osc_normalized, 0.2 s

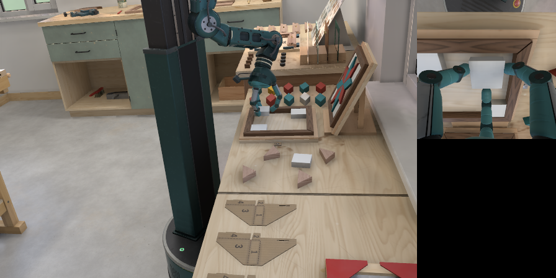R 183 87 54, 2 1 -100, 13 99 2, 53, tips 0 -38 152, 34 19 153, -24 14 150. Base. Camera 845 -1175 635, -54 73 -43, 83 55 -11

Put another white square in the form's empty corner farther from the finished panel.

[-0.001, -0.005, -0.057, -0.006, 0.003, -0.007, 0.48, 0.000, 0.000, 0.000, 0.000, 0.000, 0.000, 0.000, 0.000, 0.000, 0.000, 0.000, 0.000]
